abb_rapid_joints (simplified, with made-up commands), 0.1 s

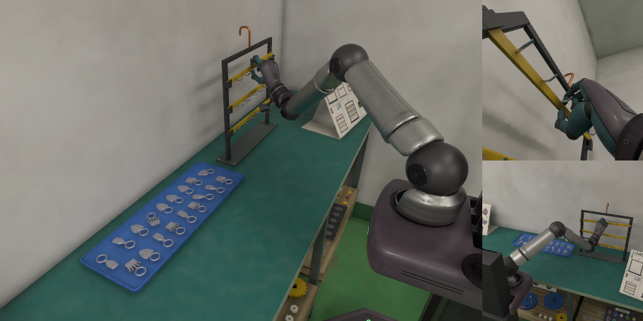R joints 39 66 1 66 -14 -81 8, 712 -426 1109, 91 -41 1, 1 5 100, 4, tips 17 32 107, 18 59 108, 6 45 62, -10 43 56, -22 42 51. Torso joints 675. Base. Camera 147 719 1496, 40 -74 -54, -89 -46 -1
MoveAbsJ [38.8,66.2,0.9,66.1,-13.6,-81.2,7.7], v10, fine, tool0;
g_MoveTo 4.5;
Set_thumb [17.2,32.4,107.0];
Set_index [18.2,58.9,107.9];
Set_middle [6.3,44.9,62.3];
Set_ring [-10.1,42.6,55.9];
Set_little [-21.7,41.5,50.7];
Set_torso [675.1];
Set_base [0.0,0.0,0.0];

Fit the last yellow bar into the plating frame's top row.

MoveAbsJ [39.0,66.5,1.2,66.4,-13.4,-81.2,8.1], v30, fine, tool0;
g_MoveTo 0.0;
Set_thumb [17.6,47.4,98.0];
Set_index [22.1,42.7,96.9];
Set_middle [6.3,44.9,62.2];
Set_ring [-10.5,42.1,56.3];
Set_little [-21.0,40.6,51.4];
Set_base [-0.2,0.2,0.0];
